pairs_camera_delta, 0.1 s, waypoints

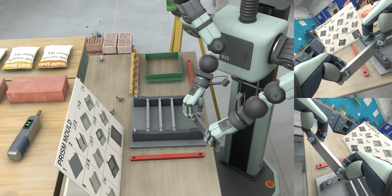R 179 72 1397, 17 90 40, -82 36 -45, 4, tips 15 32 104, 17 50 105, 3 47 106, -10 44 102. L 224 139 1308, -10 60 80, 95 -17 25, 4, tips 14 -31 105, 21 -48 105, 3 -47 105, -11 -45 103. Base. Camera 1065, -5 -78 -63

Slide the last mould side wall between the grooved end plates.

R: position x=-1 y=-1 z=+1 rotation rx=+0.4 ry=+0.2 rz=-0.1 grip=-4 thumb thumb_x=-4 thumb_y=+24 thumb_z=-12 index index_x=+0 index_y=-14 index_z=-6 middle middle_x=+1 middle_y=-9 middle_z=-5 ring ring_x=+0 ring_y=-3 ring_z=-2 | L: position x=+0 y=+1 z=-3 rotation rx=-0.1 ry=-0.3 rz=-0.6 grip=-4 thumb thumb_x=-1 thumb_y=-26 thumb_z=-12 index index_x=-4 index_y=+16 index_z=-7 middle middle_x=+1 middle_y=+7 middle_z=-4 ring ring_x=+1 ring_y=+9 ring_z=-5 | base forward=-52 left=+30 turn_left=-16.0
